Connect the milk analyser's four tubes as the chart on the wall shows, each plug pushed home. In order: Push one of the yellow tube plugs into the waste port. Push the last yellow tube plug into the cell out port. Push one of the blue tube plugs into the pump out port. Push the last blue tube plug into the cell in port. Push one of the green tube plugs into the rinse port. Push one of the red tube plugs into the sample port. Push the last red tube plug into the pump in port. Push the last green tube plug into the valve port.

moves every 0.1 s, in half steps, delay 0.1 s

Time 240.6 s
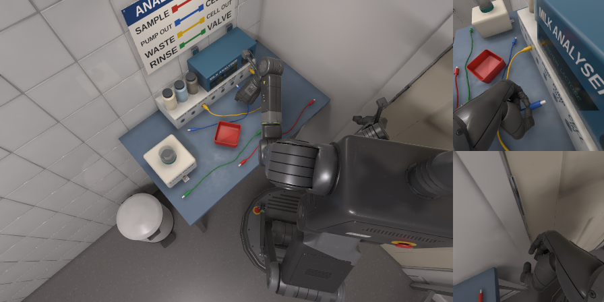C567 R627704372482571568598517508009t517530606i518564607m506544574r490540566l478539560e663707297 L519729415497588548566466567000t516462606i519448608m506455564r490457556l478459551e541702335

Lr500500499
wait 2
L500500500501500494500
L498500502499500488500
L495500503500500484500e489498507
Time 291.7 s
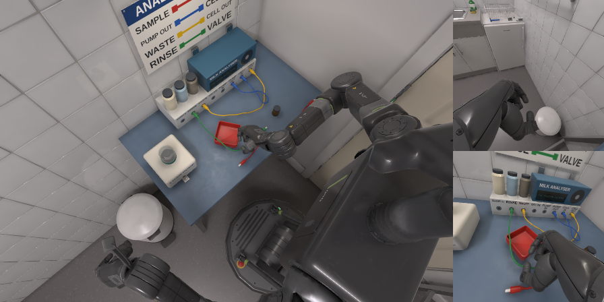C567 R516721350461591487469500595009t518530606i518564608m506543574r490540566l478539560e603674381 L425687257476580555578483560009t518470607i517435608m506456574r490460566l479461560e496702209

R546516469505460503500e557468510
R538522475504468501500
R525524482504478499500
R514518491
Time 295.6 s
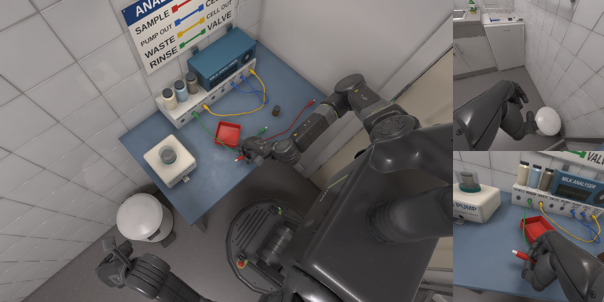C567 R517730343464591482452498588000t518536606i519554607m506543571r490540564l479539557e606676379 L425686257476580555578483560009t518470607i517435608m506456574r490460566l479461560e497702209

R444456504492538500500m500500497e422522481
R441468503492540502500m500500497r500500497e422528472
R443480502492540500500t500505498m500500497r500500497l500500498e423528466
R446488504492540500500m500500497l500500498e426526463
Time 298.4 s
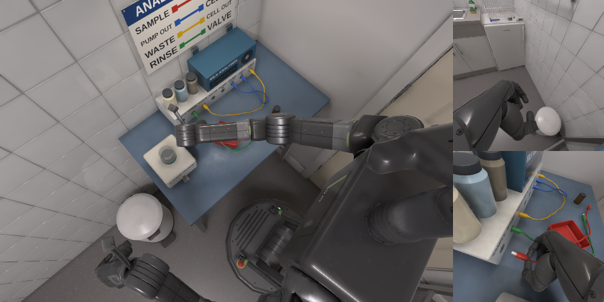C567 R467729368459590515575524561000t517536606i519553608m506545562r490543556l478542551e545680348 L425687257476580555578483560009t518470607i517435608m506456574r490460566l479461560e496702209

R506498499
hold
hold
hold
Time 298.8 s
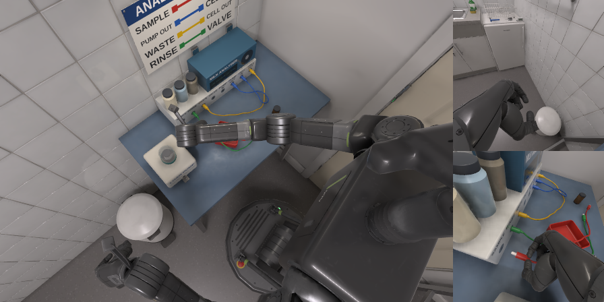C567 R468729368459590515575524561000t517536607i520553608m506545562r490543556l478542551e546680348 L425687257476580555578483560009t518470607i517435608m506456574r490460566l479461560e496702209

R499498504498502498500
R494500510495504497500
R489504515495506495500e475472497
R487506517495506495500e470466496
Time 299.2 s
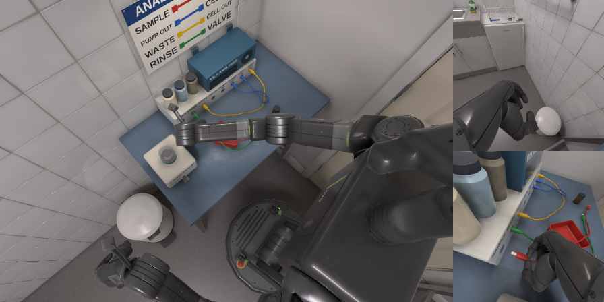C567 R467730369460591515576524560000t517536607i520553608m506545562r490543556l478542551e544679347 L425687257476580555578483560009t518470607i517435608m506456574r490460566l479461560e496702209

R489504517495506495500e472466496
R492500512495504497500e481474498
R496498509e486482501
R496496509e490484502
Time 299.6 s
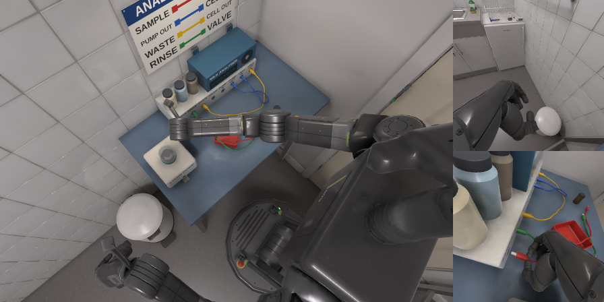C567 R465731372464592513579523556000t517536607i520553608m506545562r490543556l478542551e539673347 L425687257476580555578483560009t518470607i517435608m506456574r490460566l479461560e496702209

R496496509e490484500
R493494508e490484502
R495492507e491484504
R495488507t501506497i500494497
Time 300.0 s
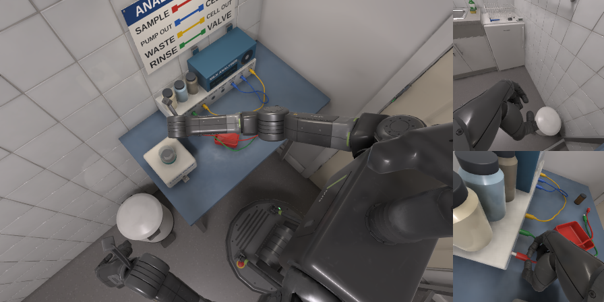C567 R463731373464593512580523556000t517536607i520553608m506545562r490543556l478542551e537670347 L425687257476580555578483560009t518470607i517435608m506456574r490460566l479461560e497702209

R498488509t502507497i501493496
Rt502508496i501492495
R499494506t503509495i502491494
Rt503510495i502490494
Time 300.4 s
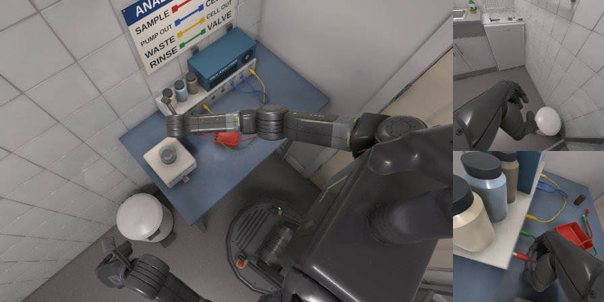C567 R463730373464593512580523556000t516536606i519553608m507545562r490543556l478542551e537668348 L425687257476580555578483560009t518470607i517435608m506456574r490460566l479461560e496702209

Rt503511494i502489493
R498494509t504515492i503486491
R494492512i503485490
R490490512t504515492e488480501
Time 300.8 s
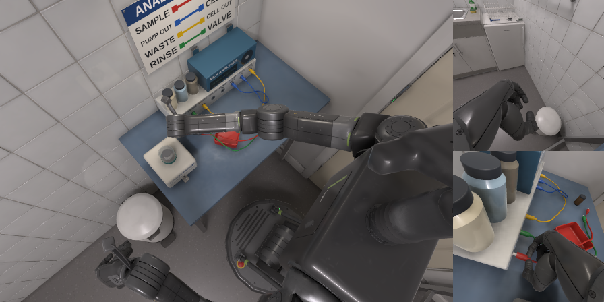C567 R463730374464593512580523556000t516537606i520553609m506545562r490543556l478542551e537668348 L425687257476580555578483560009t518470607i517435608m506456574r490460566l479461560e496702209

R487488513e485476499
R489490513e487480499
hold
hold
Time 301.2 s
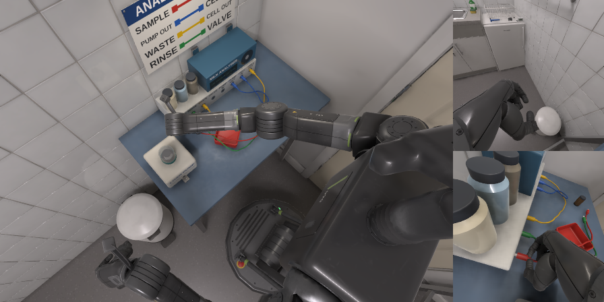C567 R462729374465593512580523556000t514538605i519554609m507545562r490543556l478542551e535666348 L425687256476580555578483560009t518470607i517435608m506456574r490460566l479461560e496702209

hold
R487494513
R483494516
R482494518
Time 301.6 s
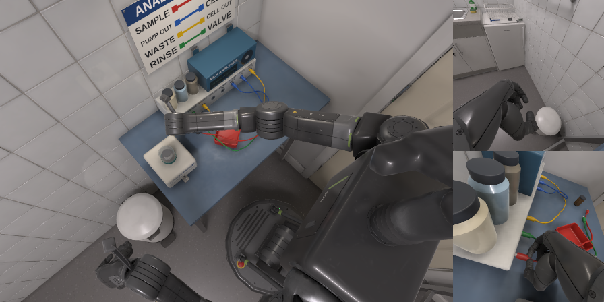C567 R462729374465593512580523555000t514539605i519554609m507545562r490543556l478542551e535665348 L425686256476580555578483560009t518470607i517435608m506456574r490460566l479461560e496702209

R480492521e479472490
R480492521
hold
hold
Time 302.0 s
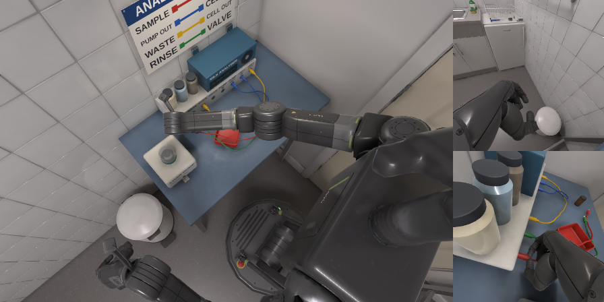C567 R461729375465593512580523555000t514539605i519554609m507545562r490543556l478542551e533663346 L425686256475580555578483560009t518470607i517435608m506456574r490460566l479461560e496702209

hold
R492494512
R499496506
R505498503e513502522
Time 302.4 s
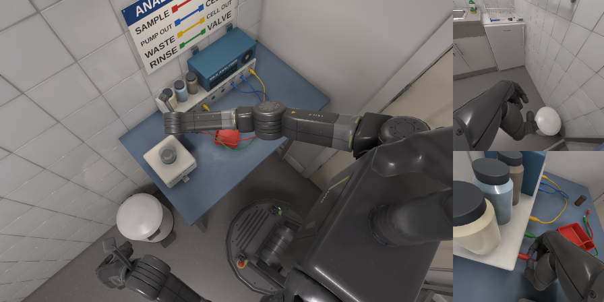C567 R461729375464593513580523555000t514539605i519554609m507545562r490543556l478542551e533663347 L425686256475580555578483560009t518470607i517435608m506456574r490460566l479461560e496702209

R508500498e513502520
R508500498e507500513
hold
Rt503512494i503486491
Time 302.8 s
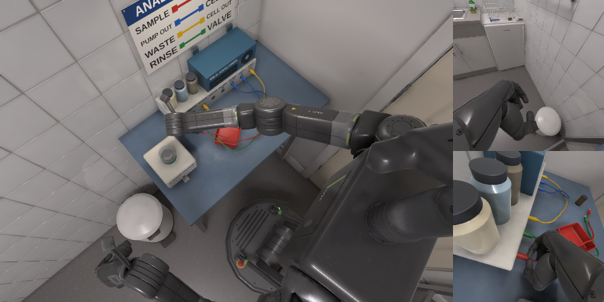C567 R462729375464592513580523556000t516539605i519553609m507545562r490543556l478542551e535664350 L425687257476580555578483560009t518470607i517435608m506456574r490460566l479461560e496702209

Rt502508497i502490494
Rt503509496i503489493
Rt503508496i502491494m500500501 L510500508500504500500
R504500501t502502498i501499496m500499505r500498503l500499501 L521504522498512500500
R502500502t501495500i499508498m500499509r500499505l501498506 L538510541497522503500
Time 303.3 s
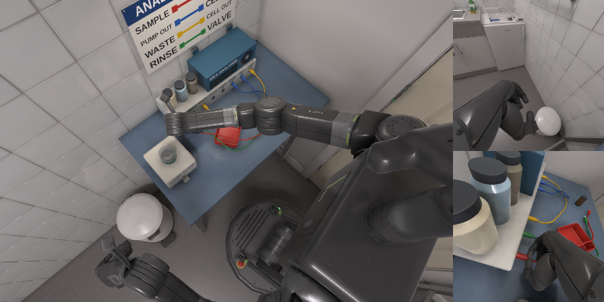C567 R462729375464592513580523556000t516538606i519553609m507545563r490543556l478542551e535664350 L425687257476580555579483559009t518470607i517435608m506456574r490460566l479461560e497702209

Rt501492502i498511499m500500508r500498506l501498505 L551516556495530505500
Rt501492503i498511501m500500506l500499503 L560520567495536505500
Rt500494501i499505501m500500502r500500502l500500502 L561522570493538504500
R505490497503500503500t500499499m500500502r500500502l500500502 L561522570495538505500e517504492
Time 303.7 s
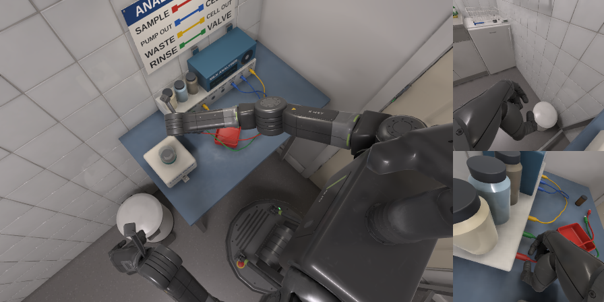C567 R462730375464592513580523556008t517531607i518563608m507544572r490541562l479539556e535664350 L434690267484581556588486545009t518470607i517435608m506456574r490460566l479461560e501704209

R512478491505498505500m500500502r500500502e522502532 L561522570495538505500e515504493
R527466484510496510500r500500502l500500502 L560522567495538505500e515504495
R544456478515494513500r500500502 L558520565495536505500e513504501
R561454470520492518500 L555520562497534505500e511504502
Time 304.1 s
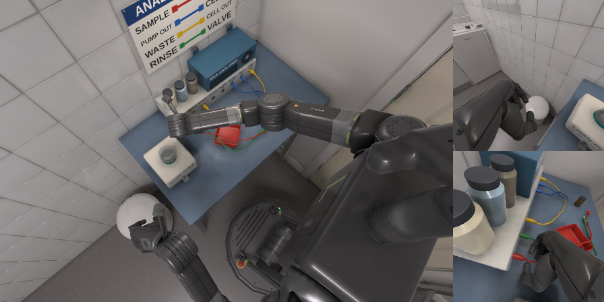C567 R464726373461591516578524558010t517530606i517565608m507544574r490541564l478539558e539665356 L446695280496583555597491521009t518470607i517435608m506456574r490460566l479461560e504704208

R576456465523488520500e581542552 L558522565497534505500e507504503
R585458458526484523500e591564533 L560522568497536507500
R591460459528484524500e596574516 L561524570497538507500
R589464460528484524500e592566506 L560524568497538507500
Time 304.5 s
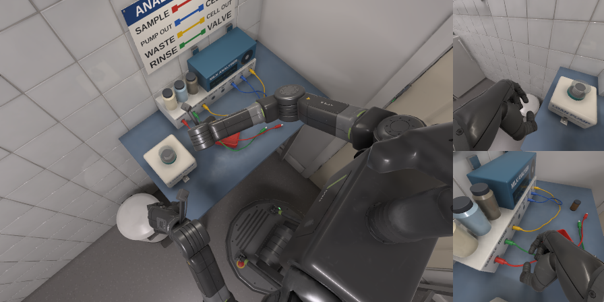C567 R477718367448582525570524567010t517530606i517565608m507544574r490541565l478539559e555672366 L457700293505585553600495498009t518470607i517435608m506456574r490460566l479461560e505705209

R580470464523486521500e582554502 L555524562497534507500
R571478468519486520500e579556488 L547520555497528507500
R569480470519486520500e594576463 L545522554499528506500
R579480468522486524500e611576455 L550526560499532506500
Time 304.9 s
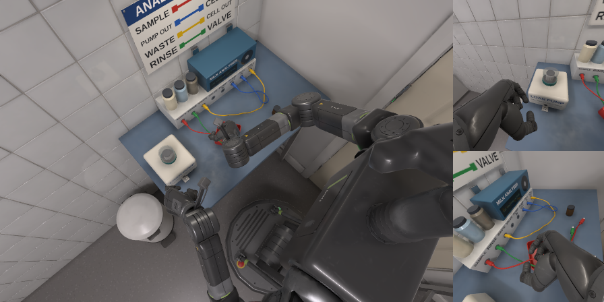C567 R492711360434568531559522577010t517530606i517565608m507544574r490541565l478539559e572684367 L468705305513586549597499475009t518470607i517435608m506456574r490460566l479461560e506706212

R588476464522484526500e624562458 L552532560497532507500
R594476463523482530500e633544464 L544532552497526507500
R587480466521484528500e629530465 L530524532497518505500
R568486473517486523500e608516470 L514512515
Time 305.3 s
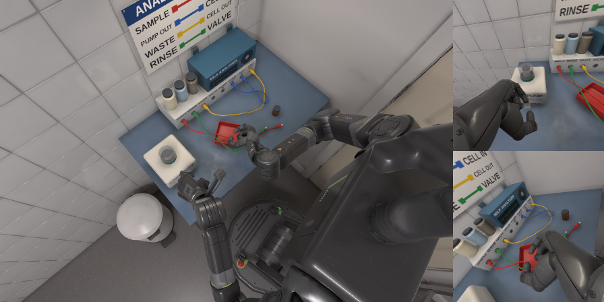C567 R508706354420552531547520586010t517530606i517565608m507544574r490541565l478539559e595696359 L477711316519588544590503456009t518470607i517435608m506456574r490460566l479461560e505706215

R543490480511490514500e575506477
R518494490e538502487
R503498497e513502495
R498500500500500502500
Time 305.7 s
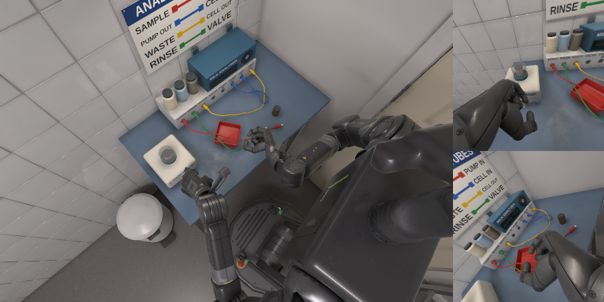C567 R518703349413541529538518591010t517530606i517565608m507544574r490541565l478539559e611698355 L479712318519588543588503453009t518470607i517435608m506456574r490460566l479461560e505706216

hold
hold
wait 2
R496500501
R494502501 L498500498
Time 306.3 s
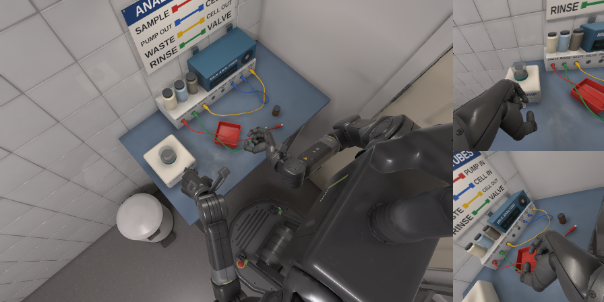C567 R518704349413540529538518591010t517530606i517565608m507544574r490541565l478539559e611698354 L479712318519588543588503453009t518470607i517435608m506456574r490460566l479461560e505706216

hold
R498500500
L500498500
hold
hold
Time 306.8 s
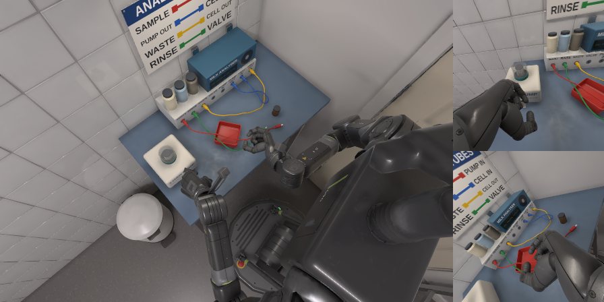C567 R517704350413540529538518591010t517530606i517565608m507544574r490541565l478539559e611698354 L479713318519588543588503453009t518470607i517435608m506456574r490460566l479461560e505706216

Re510510479
Re524522452
Re534528431
Re534526423
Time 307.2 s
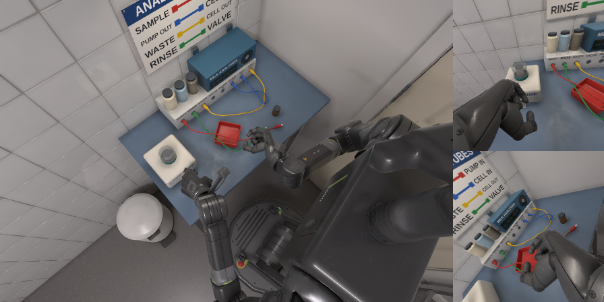C567 R517704350413540529538518591010t517530606i517565608m507544574r490541565l478539559e613700350 L479713318519588543588503453009t518470607i517435608m506456574r490460566l479461560e505706216

Re533524417
Re529522410
Re524518413
Re515510439
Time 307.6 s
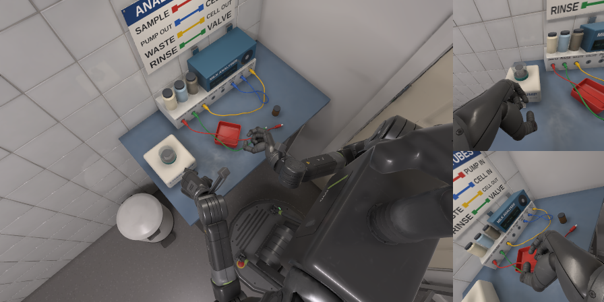C567 R518704350413540529538518591010t517530606i517565608m507544574r490541565l478539559e619705335 L479712318519588543588503453009t518470607i517435608m506456574r490460566l479461560e505706216

hold
hold
hold
B499500499
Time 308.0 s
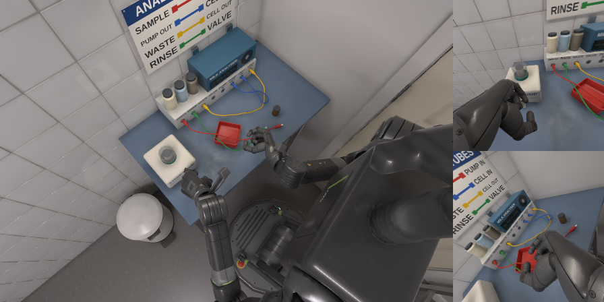C567 R518704350413540529538518591010t517530606i517565608m507544574r490541565l478539559e621706327 L479712318519588543588503453009t518470607i517435608m506456574r490460566l479461560e505706216

B499498492
B500495480
B500491467
B499488455
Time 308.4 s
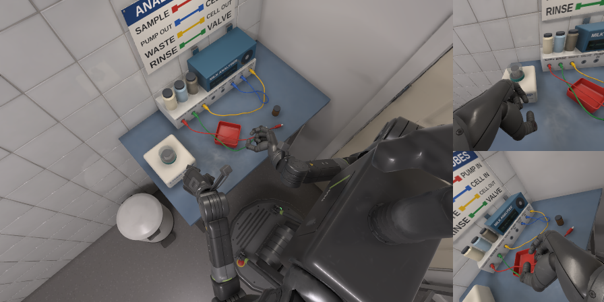C567 R522704352414540533542517589010t517530606i517565608m507544574r490541565l478539559e623706326 L482712322521588542586503450009t518470607i517435608m506456574r490460566l479461560e505706218

B499486444
B499483435
B498482429
B498481425
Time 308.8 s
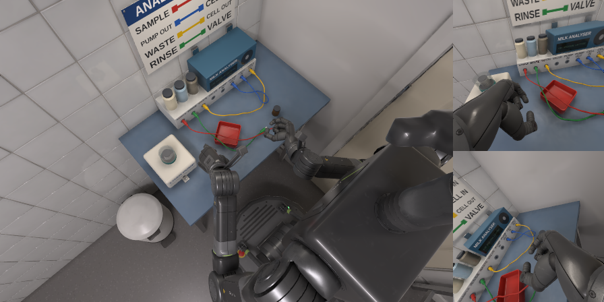C567 R541704363421540547556518581010t517530606i517565608m507544574r490541565l478539559e636706321 L497713340528588538576503436009t518470607i517435608m506456574r490460566l479461560e502706233

B498480422
B498480423
B498481427
B499483433
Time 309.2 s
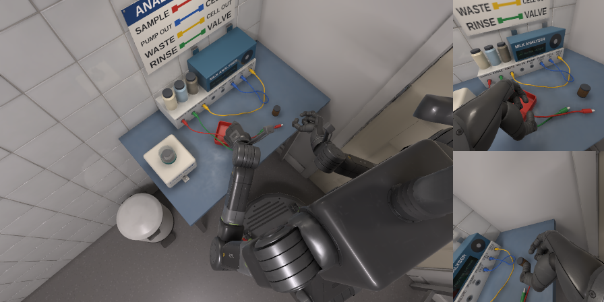C567 R570704373433540563573518566010t517530606i517565608m507544574r490541565l478539559e653706309 L522713360536588530560503420009t518470607i517435608m506456574r490460566l479461560e502706254

B499485440
B499488449
B499490461
B499493474
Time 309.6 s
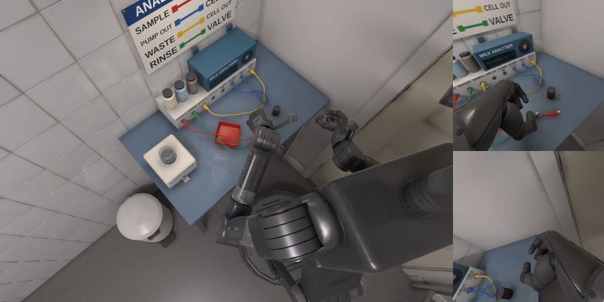C567 R592704375445540574583518552010t517530606i517565608m507544574r490541565l478539559e663706298 L543712371540588524545503411009t518470607i517435608m506456574r490460566l479461560e505706271

B500497487
hold
hold
hold
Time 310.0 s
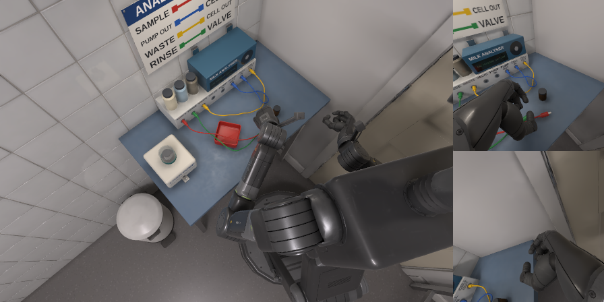C567 R597704375448540576585518550010t517530606i517565608m507544574r490541565l478539559e666706295 L547712373541588522542503409009t518470607i517435608m506456574r490460566l479461560e507706276

hold
hold
L505512505498500502500
L508528508
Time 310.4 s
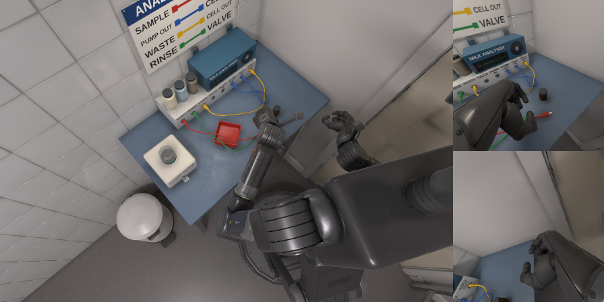C567 R597704375448540576585518550010t517530606i517565608m507544574r490541565l478539559e666706295 L547713373541588522542503409009t518470607i517435608m506456574r490460566l479461560e506706275

L513548511497498505500
L515564513497498507500
L518570516497498507500
L518570515497498507500
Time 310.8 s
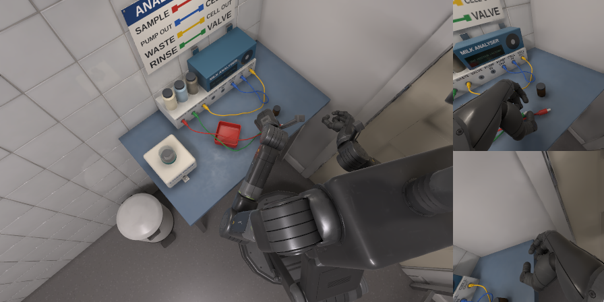C567 R597704375448540576585518550010t517530606i517565608m507544574r490541565l478539559e666706295 L549723375538590521543503410009t518470607i517435608m506456574r490460566l479461560e510707275

L513568513497498507500
L512560510
L508544508498500502500
L505526505
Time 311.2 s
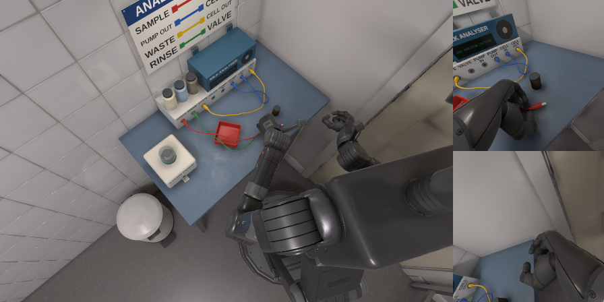C567 R597704375448540576585518549010t517530606i517565608m507544574r490541565l478539559e666706295 L552735377534592520543503410009t518470607i517435608m506456574r490460566l479461560e514708274

L501512504
Lr500500501
hold
hold
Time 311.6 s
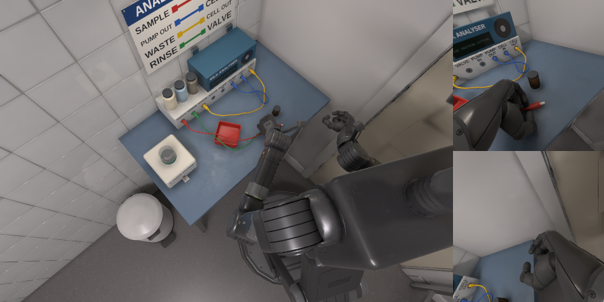C567 R597704375448540576585518550010t517530606i517565608m507544574r490541565l478539559e666706295 L553737377533592520543504410009t518470607i517435608m506456574r490460565l479461560e515709274

L500510498493496508500r500500502e503500512
L502508498489494517500e501498524
L502508498491496514500e501498522
L500506500495498507500e498498511
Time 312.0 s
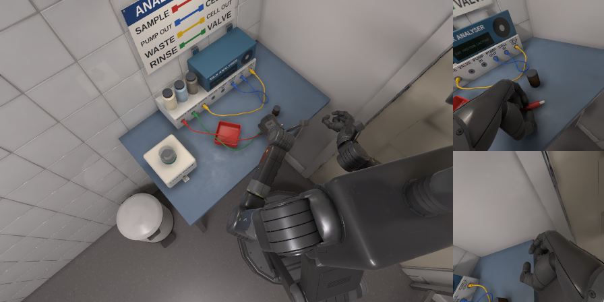C567 R597704375448540576585518550010t517530606i517565608m507544574r490541565l478539559e666707295 L553737377526595517545504411009t518470606i517435608m506456574r490460566l479461560e515709277

L498504500
hold
Lr499500500
Lt499501501
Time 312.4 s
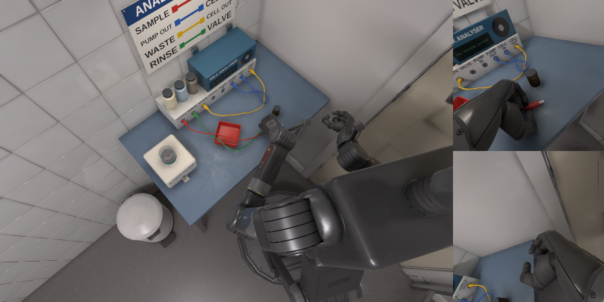C567 R597704375448540576585518550010t517530606i517565608m507544574r490541565l478539559e666706295 L553737377524596517545504411008t518470606i517435608m506456574r490460567l479461560e515708278

hold
L496502499
Lr501500500
Lt499502502
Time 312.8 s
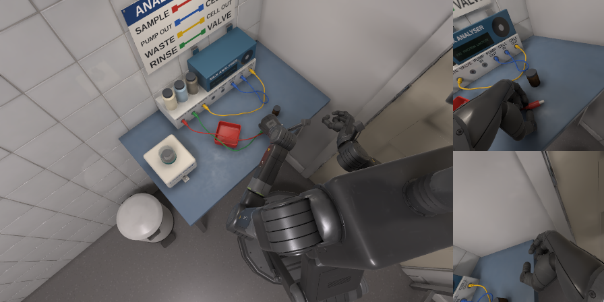C567 R597704375448540576585518550010t517530606i517565608m507544574r490541565l478539559e666706295 L552737377524596517545504411008t518470606i517435608m506456574r489460567l478461560e515708278

hold
Lr500500499
Lt499502501
Lt499499501i500503500
Lt500496500i501505500
Li501505500
Li501505500
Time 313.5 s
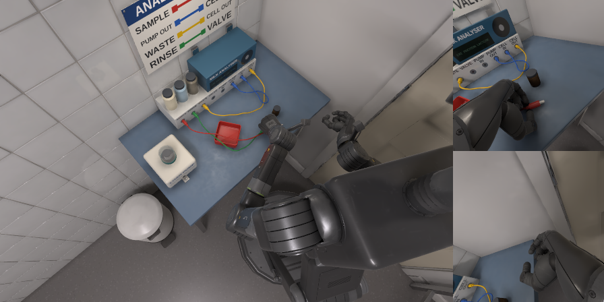C567 R597704375448540576585518550010t517530606i517565608m507544574r490541565l478539559e666706295 L552737377525595517545504411007t518469607i518437608m506456574r490460566l479461560e515708278

Lt499498500i500505500
Li500505500
L496500501500500498500t499498500i500505499
L495490503500496498500t500497500i501506499
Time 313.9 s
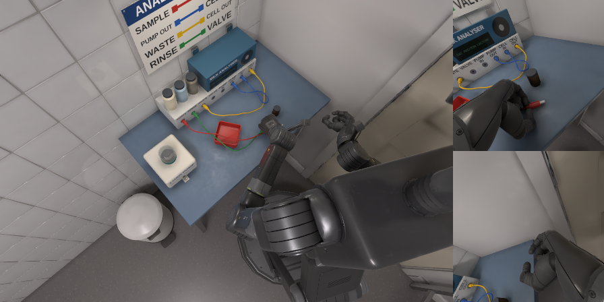C567 R597704375448540576585518550010t517530606i517565608m507544574r490541565l478539559e666706295 L552737377524596517545504411000t518465606i518443608m506456575r490460566l479461560e515708278

L491474504497492497500t500500499i500502498m500500499e491496514
L486448509497482495500t501496497i501504497m500500497r500499498l500500498e487492532
L477430515496474493500i501504497r500500497l501500497e481486545
L473426518498466490500t501496498i501503499m500500497e489486552
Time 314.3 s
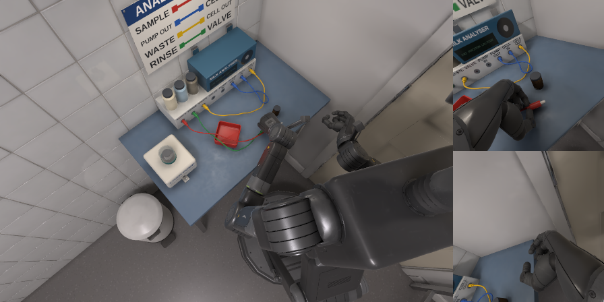C567 R597704375448540576585518550010t517530606i517565608m507544574r490541565l478539559e666706295 L551733378526595517550502414000t518465606i519446607m506456573r490460565l479461559e514708281

L470430521496462491500i501504499m500500497r500500497l501499497e492484555
L472442521496462491500t500496498m500500497r500500497e493484553
L472452521496462491500t500494498i500505498m500500497l500500498e491482551
L471466519498462490500t500495498m500500497r500500497l500500498e494482544
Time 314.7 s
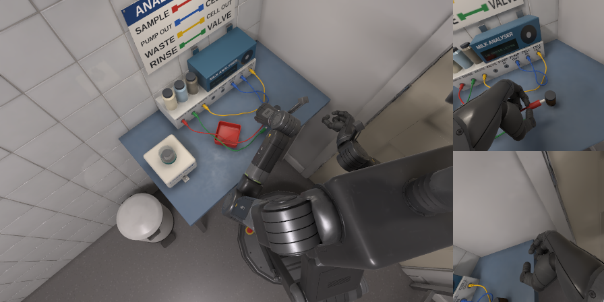C567 R597704375448540576585518550010t517530606i517565608m507544574r490541565l478539559e666706295 L546719381527594522570496428000t518465606i520447607m506456569r490460561l479460556e512705291

L469472519498460490500m500500497l500500498e504488538
L470480521498460490500m500500497r500499497l500499498
L472486521498460490500m500500497l500499498
L472490521498462490500
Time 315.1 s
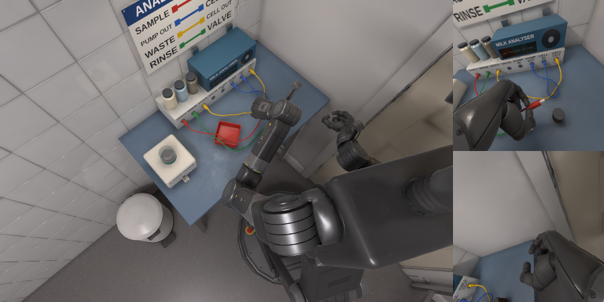C567 R597704375448540575585518550010t517530606i517565608m507544574r490541565l478539559e666706295 L540713385527592527585490449000t518465606i519447608m507456566r490460559l479460553e512702298

L472492521498462492500m500499498r499499499l500499499
L469496519498460492500
L469498519500460492500
L471498519500462492500r500499499
